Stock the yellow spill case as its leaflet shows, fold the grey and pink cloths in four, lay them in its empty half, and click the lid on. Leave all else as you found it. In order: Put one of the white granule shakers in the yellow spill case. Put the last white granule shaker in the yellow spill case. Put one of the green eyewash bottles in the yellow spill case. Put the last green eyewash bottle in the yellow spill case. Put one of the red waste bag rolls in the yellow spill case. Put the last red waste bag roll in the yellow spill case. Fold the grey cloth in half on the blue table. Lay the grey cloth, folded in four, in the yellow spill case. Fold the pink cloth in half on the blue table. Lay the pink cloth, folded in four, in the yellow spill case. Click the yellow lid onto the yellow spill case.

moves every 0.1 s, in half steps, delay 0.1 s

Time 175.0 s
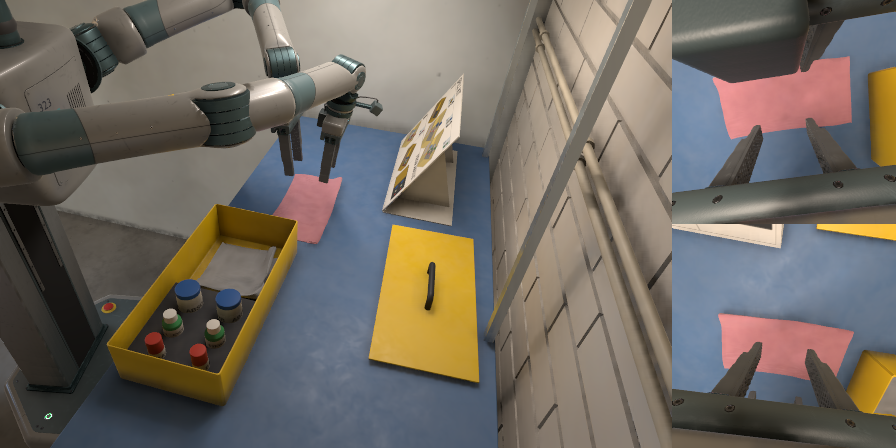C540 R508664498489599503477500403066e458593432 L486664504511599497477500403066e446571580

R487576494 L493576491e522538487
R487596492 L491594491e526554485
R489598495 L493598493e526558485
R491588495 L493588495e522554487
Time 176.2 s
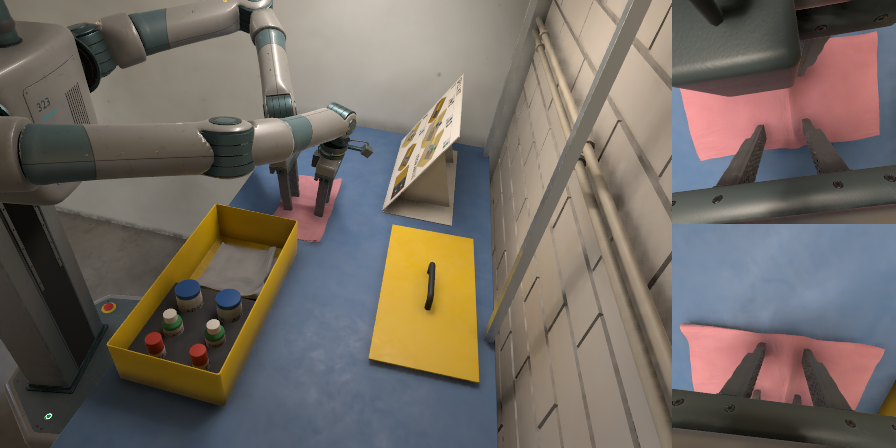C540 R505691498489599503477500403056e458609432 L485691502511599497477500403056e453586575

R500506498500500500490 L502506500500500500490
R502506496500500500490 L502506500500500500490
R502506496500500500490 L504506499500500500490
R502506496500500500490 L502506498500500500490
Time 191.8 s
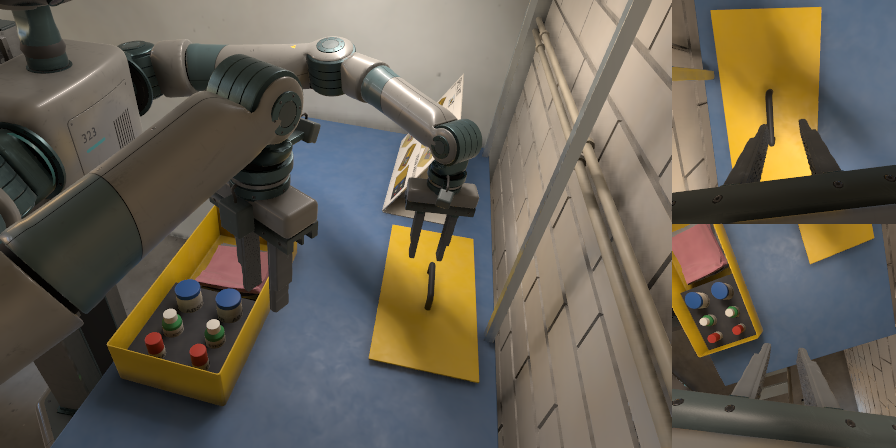C540 R487615348500600500575500434040e431573289 L564663423499600499401499515046e505591485

hold
hold
hold
L498498502500500498500
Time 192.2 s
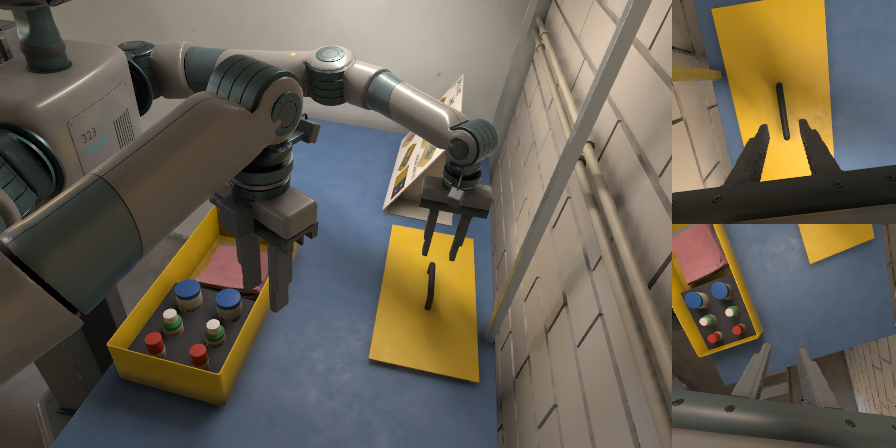C540 R487614348500600500575500434040e431573289 L568663424499600500402499521046e505592483

L498502502
L498520502
L496544501e501524488
L496574500e502544484
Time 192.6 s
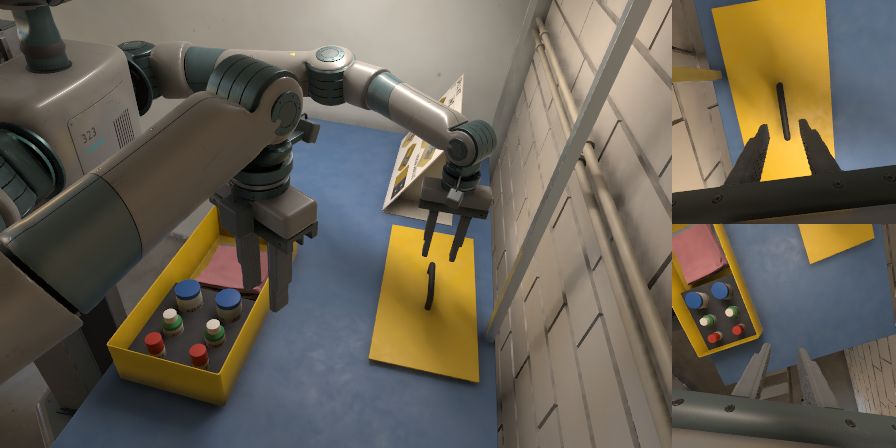C540 R487614348500600500575500434040e431573289 L568665424500600500402500521046e505593483

L496592498e501554480
L496596498500502500500
L496586498
L496562500
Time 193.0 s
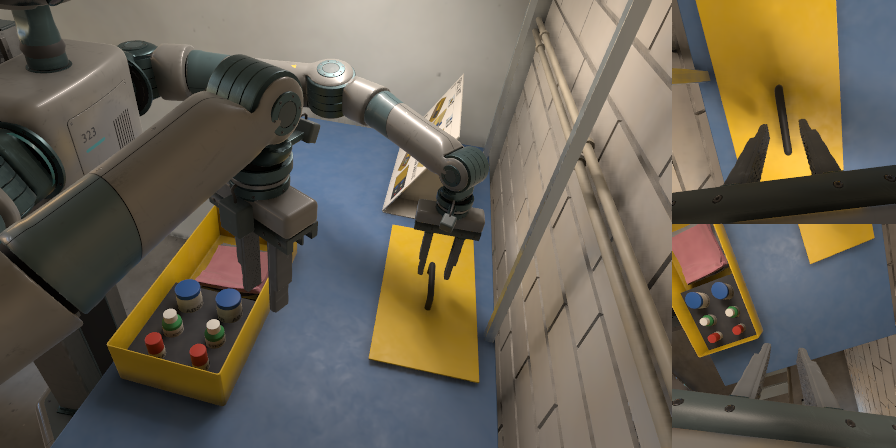C540 R487615348500600500575500434040e431573289 L568681424500600500402500521046e505602481

L496538501
L498518502
hold
hold
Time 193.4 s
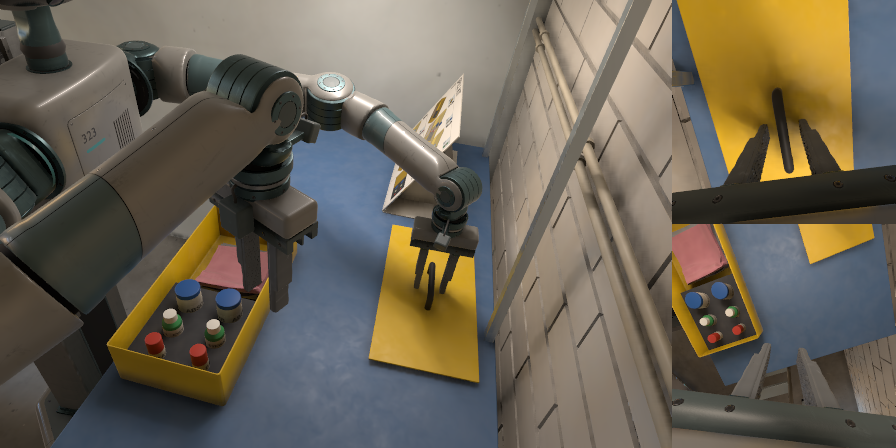C540 R487614348500600500575500434040e431573289 L567688423500600500402500522046e505605480

L498496504500500500460
L498496504500500500460
L498496504500500500474
hold
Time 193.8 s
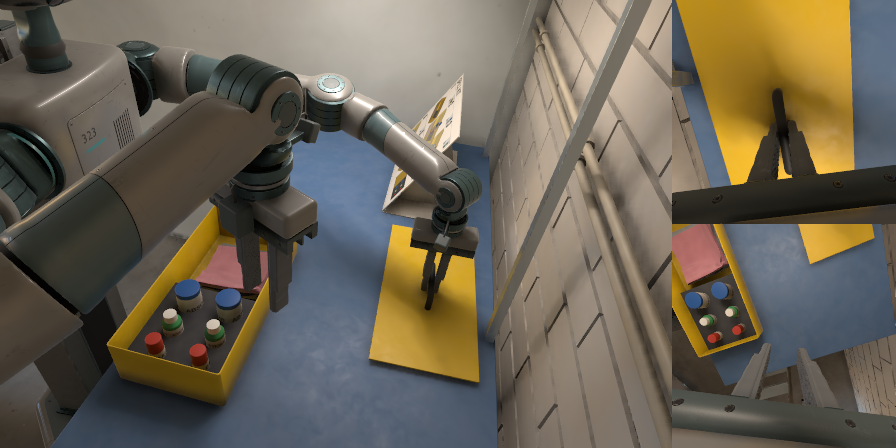C540 R487614348500600500575500434040e431573289 L567688423500600500402500522013e505606480

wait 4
L496496501
L496494501
hold
hold
hold
L496472501
L496444501
L498404502e498446498
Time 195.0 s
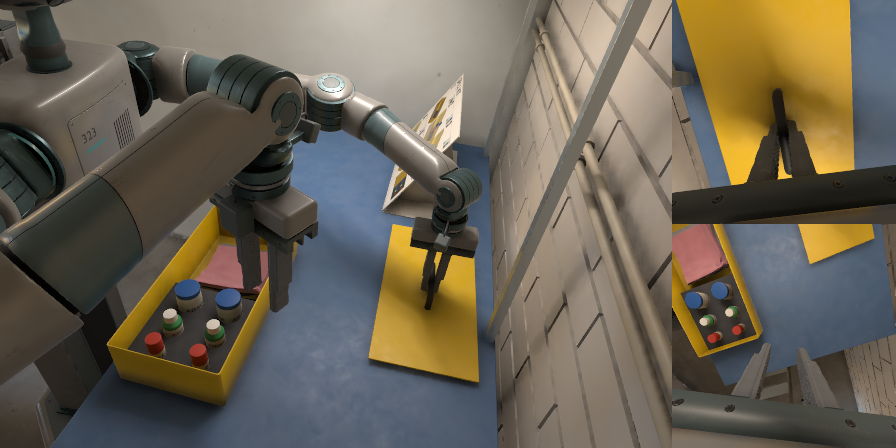C540 R487615348500600500575500434040e431573289 L567686423500600500402500522013e505603481

L496378503
L492366501
L484370502
L466388500
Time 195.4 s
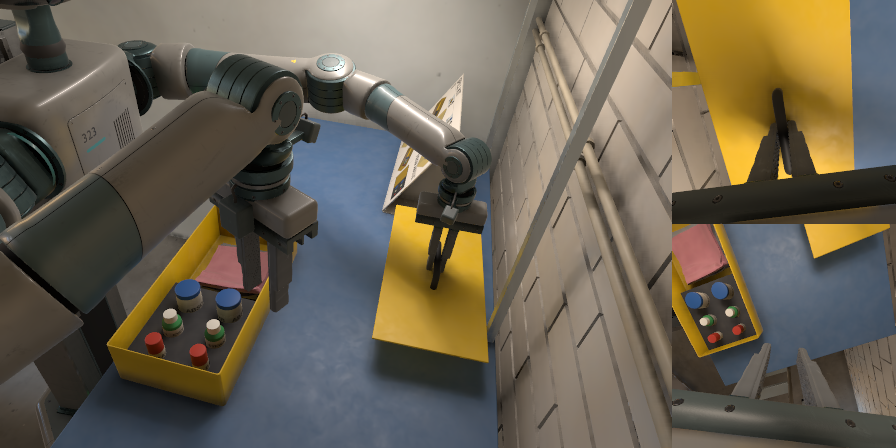C540 R487614348500600500575500434040e431572289 L567666423500600500402500522013e505591483

L446410497e494438530
L418438494
L394462493
L374480490
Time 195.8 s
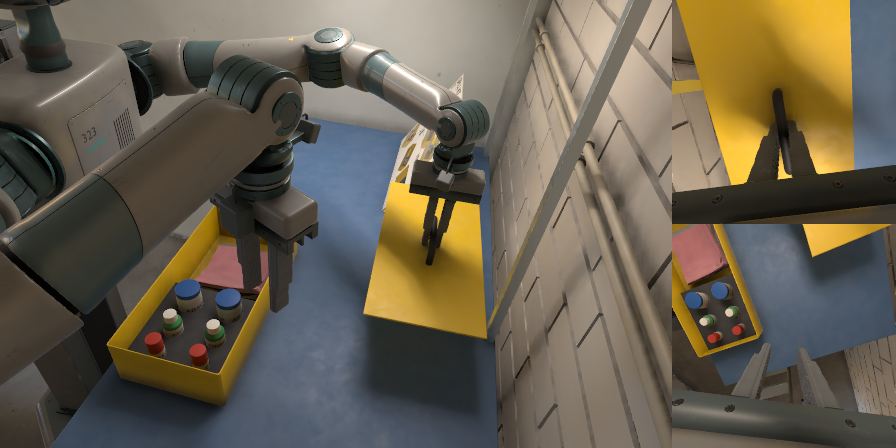C540 R487615348500600500575500434040e431572289 L557652422501600500402500522013e504580491

L364490489502502502500e496476544
L359496486e494474533
L357498486e493474521
L357498486e494478513
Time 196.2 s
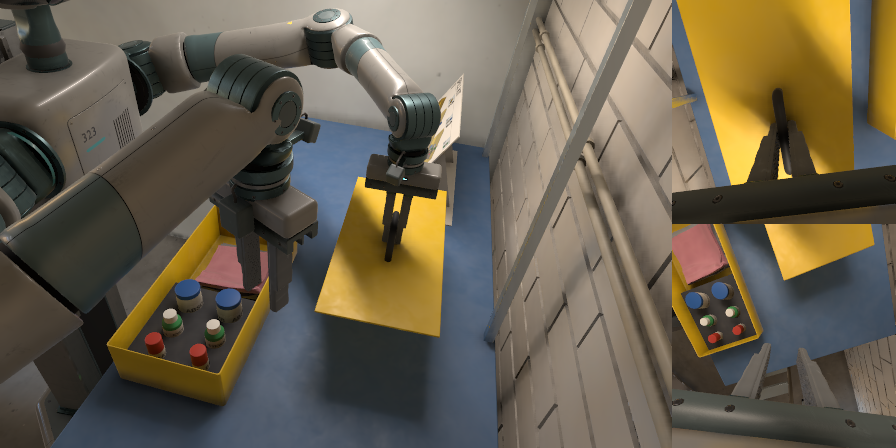C540 R487615348500600500575500434040e431573289 L534650419501600501403500522013e503575499

L357498486500502504500e495482505
L358498488e495480495
L358500488501502504500
L359498486
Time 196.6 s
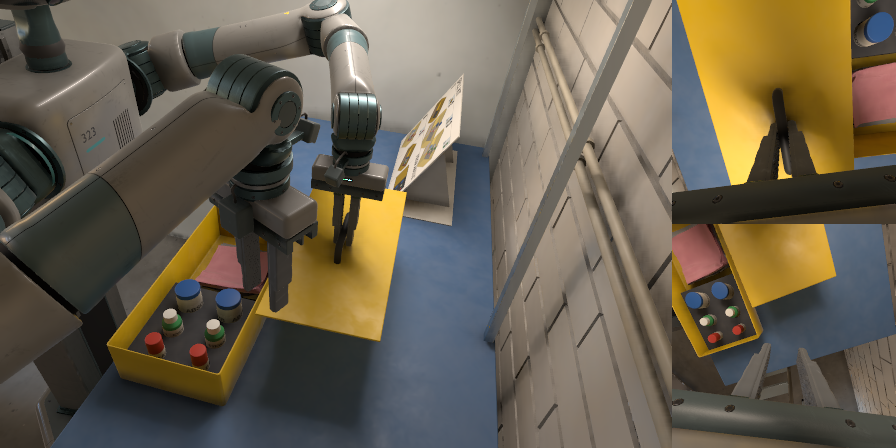C540 R487614348500600500575500434040e431573289 L510650417500600501403500523013e502570500

L357498486
L357498484e491478459
L357498486500502502500e490476452
L357498486e487474444
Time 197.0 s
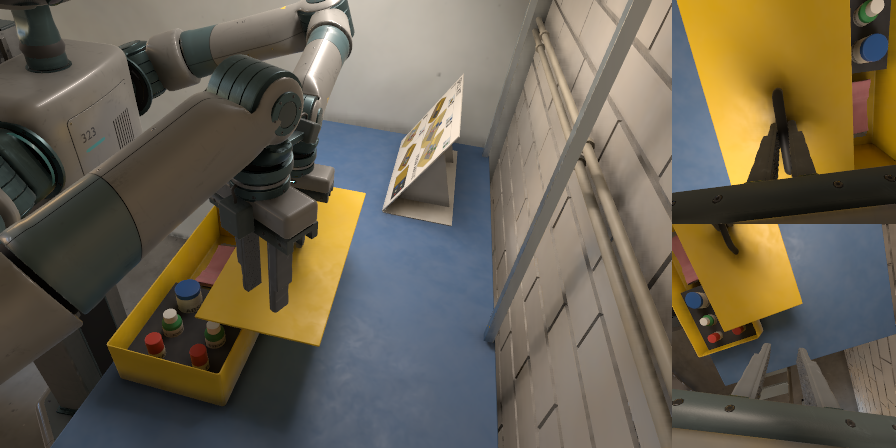C540 R487615348500600500575500434040e431572289 L486650414499600502403499523013e500566493

L359500486501502504500e486478436
L363502487
L374508488503502504500
L408524491503502506500
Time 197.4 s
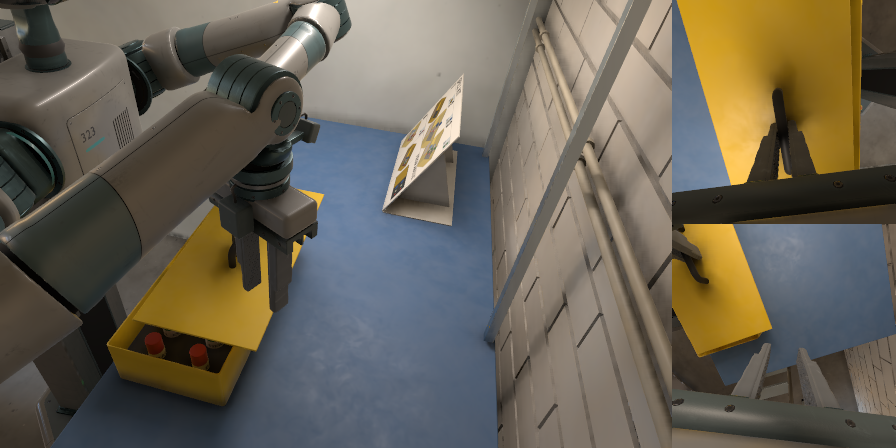C540 R487614348500600500575500434040e431572289 L462650411498600503403498524013e498562482

L446534495505502509500
L478530499
hold
hold
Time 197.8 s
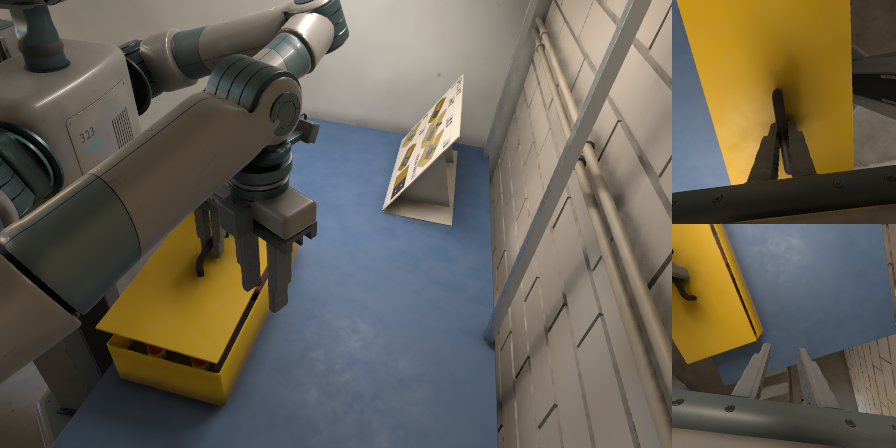C540 R487615348500600500575500434040e431572289 L453656410495600505403493525013e498565476

L496498501
hold
hold
hold
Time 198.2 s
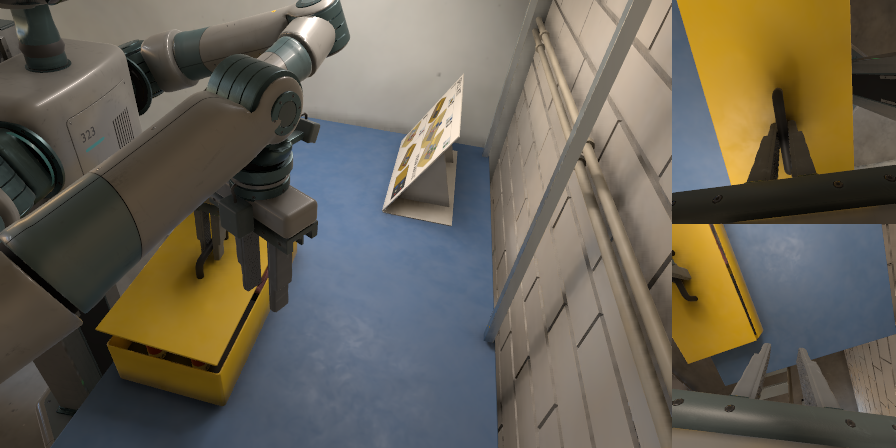C540 R486614348500600500575500434040e431572289 L453656410495600505403493525013e498565476

L500498502
L500498502
hold
L500498502
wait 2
L498508502
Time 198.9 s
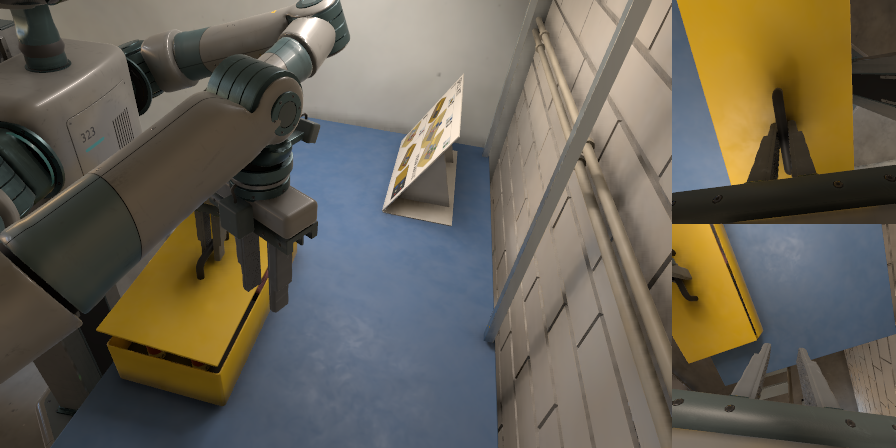C540 R487614348500600500575500434040e431572289 L453656410494600505403493525013e498566476

L498518502
L498526502502500500500
L500524500
L500516498
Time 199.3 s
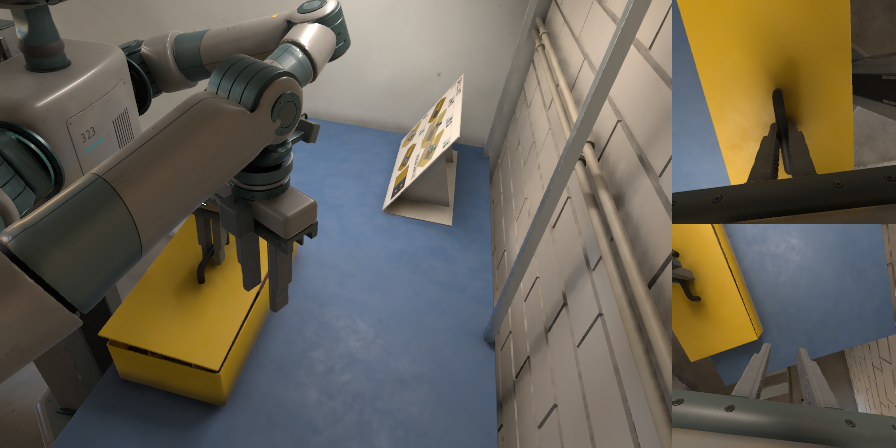C540 R487614348500600500575500434040e431572289 L453660409494600506403493525013e499568475

L503508494
L503500494
L505498493
L503500494498498500500
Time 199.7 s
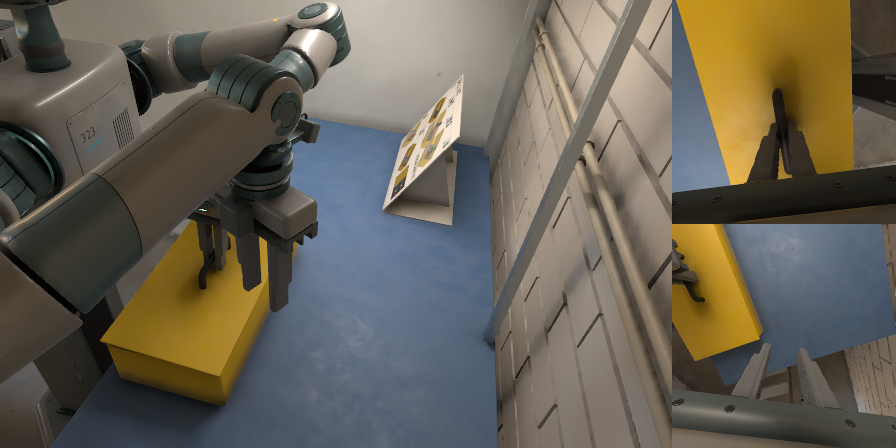C540 R487614348500600500575500434040e431572289 L454661408494600506403493525013e499569474

L502502496
L502504496496500501500
L502506496494500501500
L500508496494498499500e503504508
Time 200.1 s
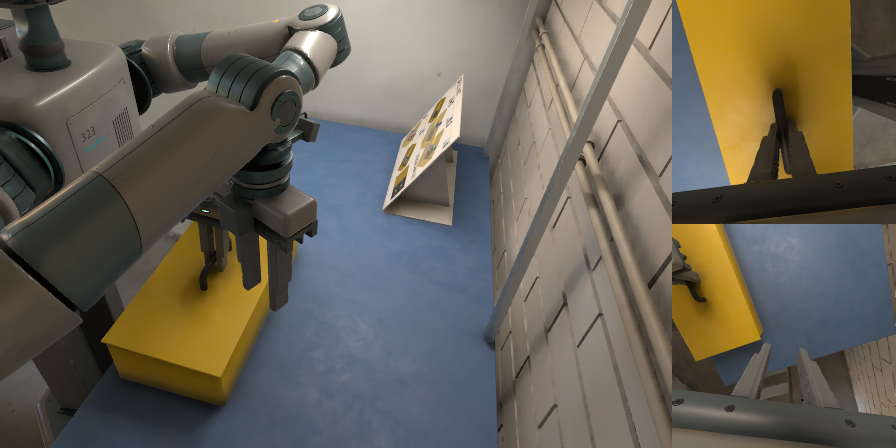C540 R486614348500600500575500434040e431572289 L454662408493600504403493525013e499571475

L500508496495498495500e500498502
L498508498495498493500e497494496
L498506498497500492500
L498508498497500492500
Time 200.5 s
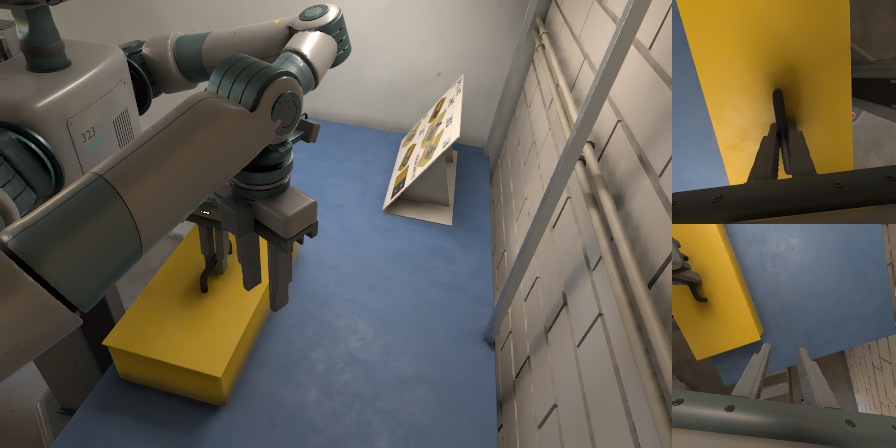C540 R486614348500600500575500434040e431573289 L454664408497600501403496525014e499570475

L498506498497500494500
L498504498
hold
hold
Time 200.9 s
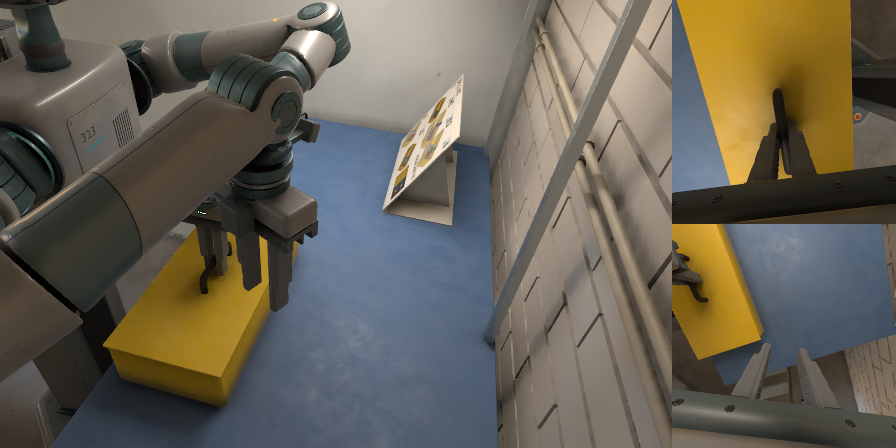C540 R487614348500600500575500434040e431573289 L454665408499600500403499525013e499569474

L498510498
L498516498500500498500
L498522500
L498528500
L498534500
L498536500
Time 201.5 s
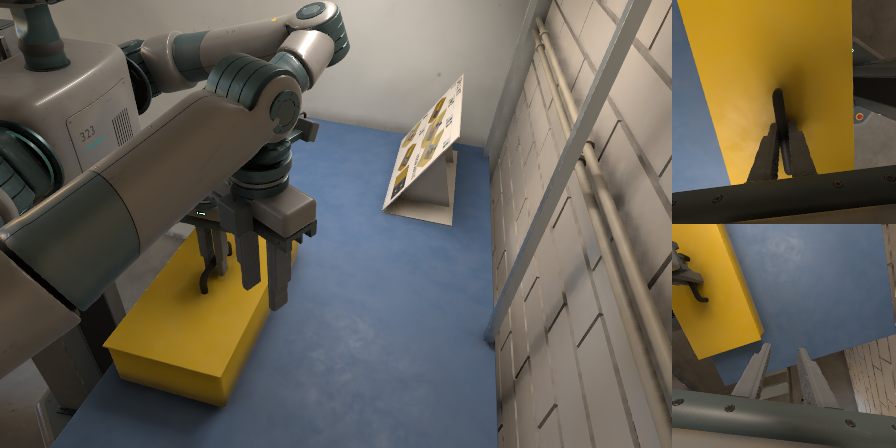C540 R486614348500600500575500434040e431573289 L454666408500600500403500525014e499570473

hold
L498530500
hold
hold
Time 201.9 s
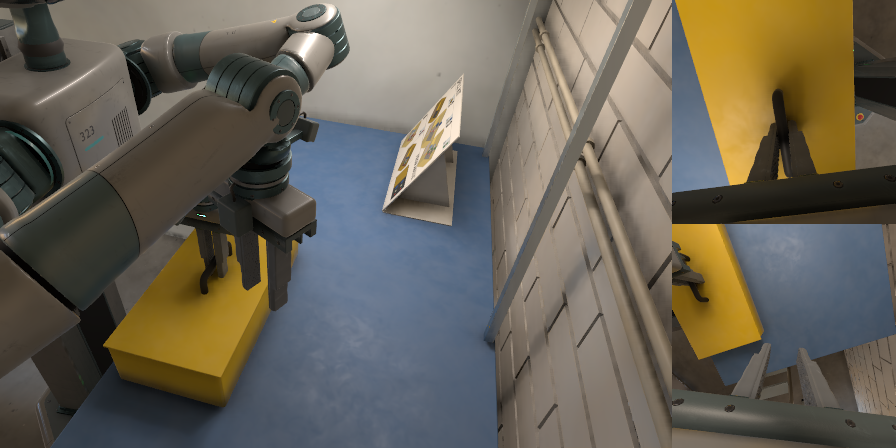C540 R486614349500600500575500434040e431573289 L454666408500600500403500525014e499570473

L498520500
L498512500
L498502500
L498492500
hold
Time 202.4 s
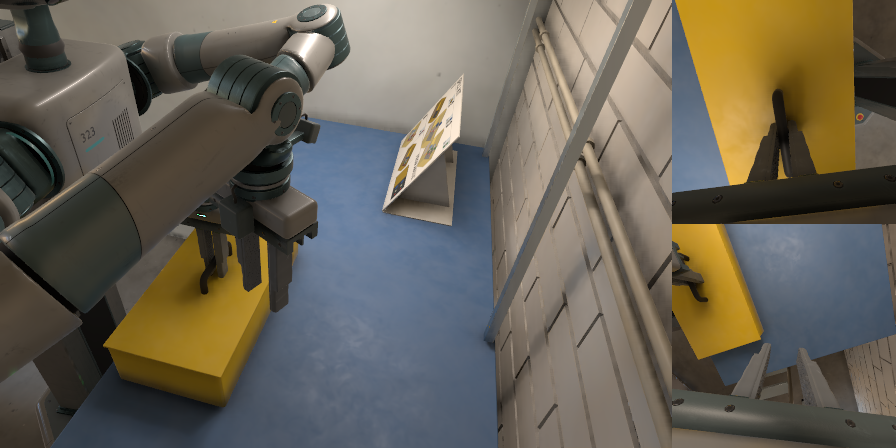C540 R487615348500600500575500434040e431573289 L454666408500600500403500525014e499570473

L498490500
hold
hold
hold
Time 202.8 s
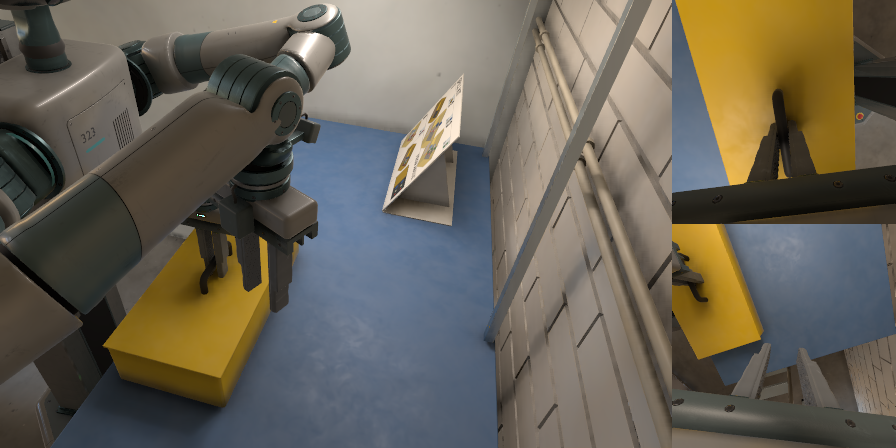C540 R487614348500600500575500434040e431572289 L454666408500600501403500525013e499570473

L498496502
L498500502498498500532
L498502502
hold
hold
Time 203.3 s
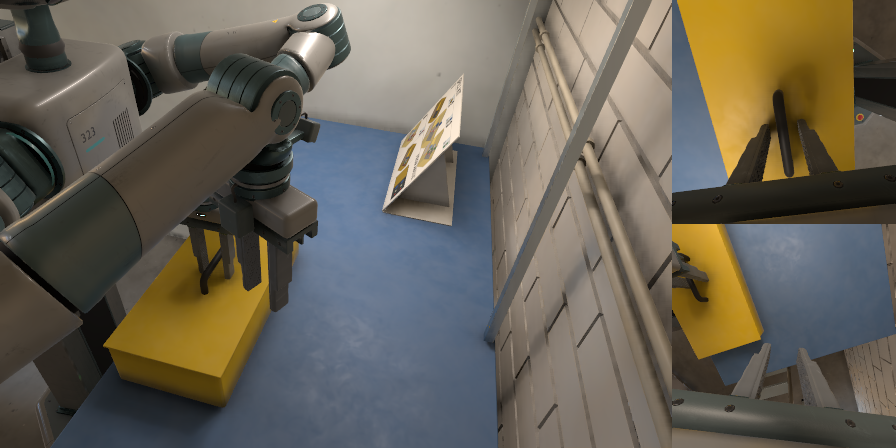C540 R486614348500600500575500434040e431572289 L454666407500600500403500524045e499570473

L498496502
L498478502
L498452504
L499420506e487448525
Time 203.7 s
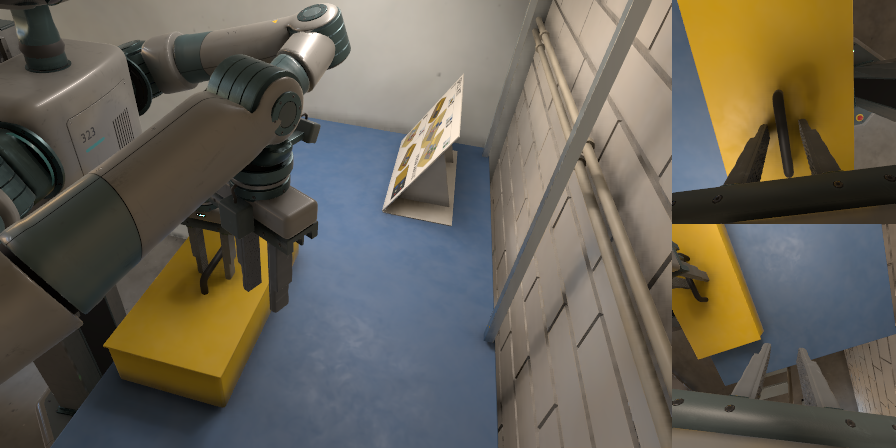C540 R487614348500600500575500434040e431572289 L454664407500600500403500524045e498568474

L500400514
L501396538
L502404565
L505412587
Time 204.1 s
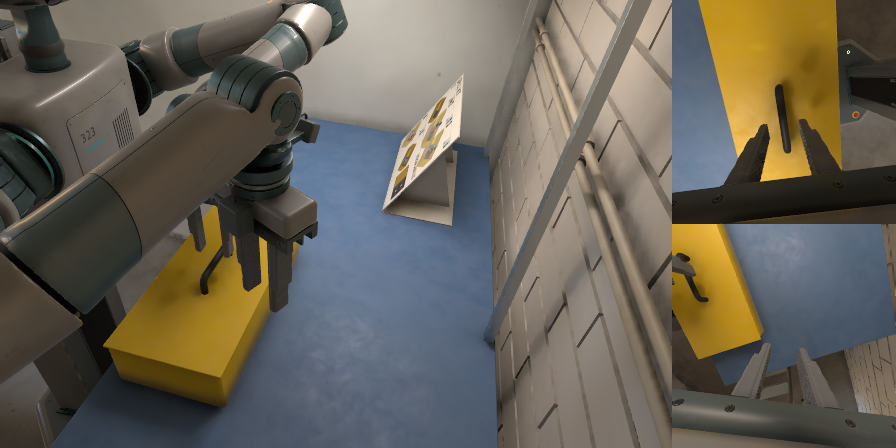C540 R486614348500600501575500434040e431572289 L454648411501600500403501524045e496557484

L508418598
L507422602
L506426599e481468619
L503438585e479476600
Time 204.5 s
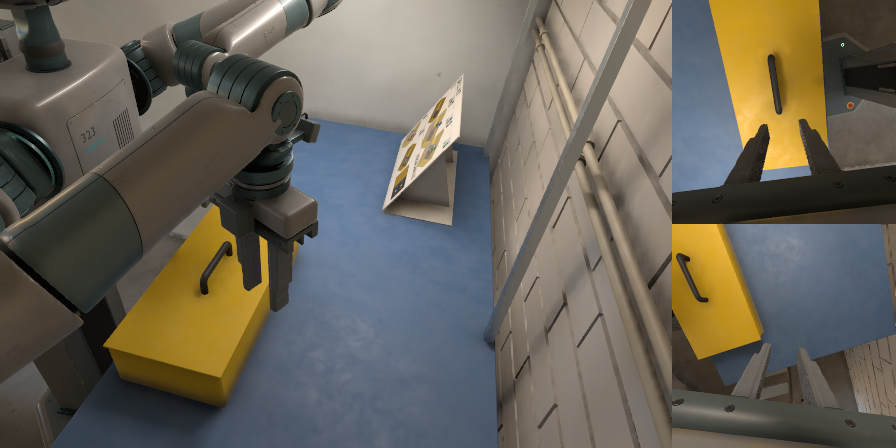C540 R487614348500600500575500434040e431573289 L456634427501600499403501524045e493550504

L502452565e482484576
L501472538e491494543
hold
hold
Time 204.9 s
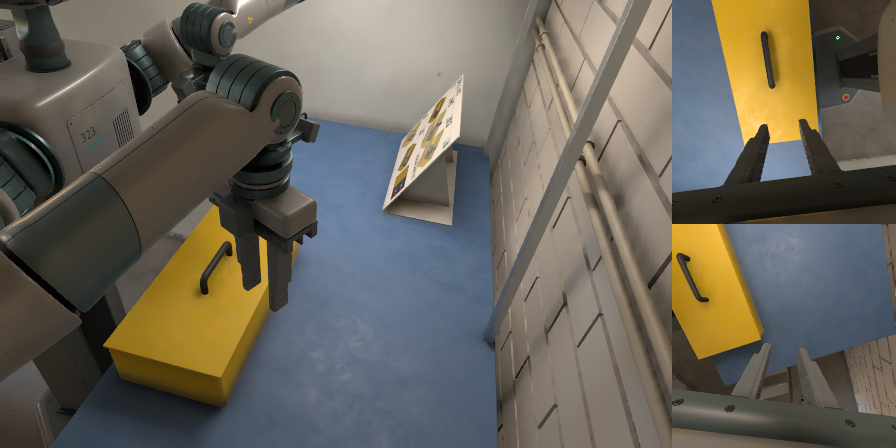C540 R486614348500600500575500434040e431573289 L456626438500600500403501524045e491548514

hold
hold
hold
hold
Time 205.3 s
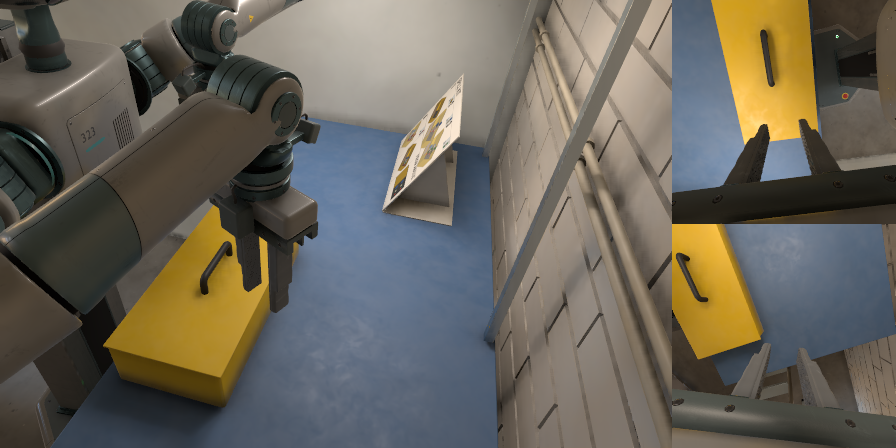C540 R487615348500600500575500434040e431573289 L456626438500600500403500524045e491548514

hold
hold
hold
hold
